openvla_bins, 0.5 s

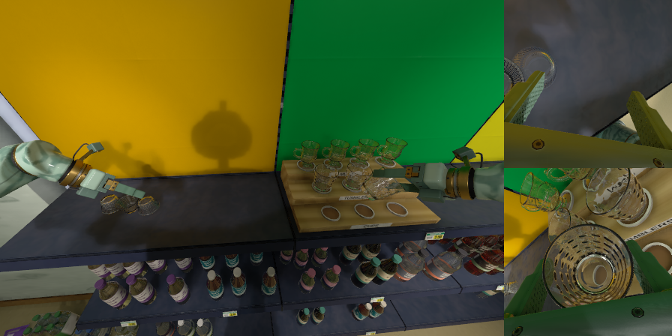R 380 35 477, -47 2 88, 80 44 42, 79. L -366 75 517, 54 44 71, 79 0 -61, 91. Base. Camera 497, 0 -80 -60

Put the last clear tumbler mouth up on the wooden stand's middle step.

179 123 145 126 158 66 159 70 135 145 156 141 190 211 128 128 128
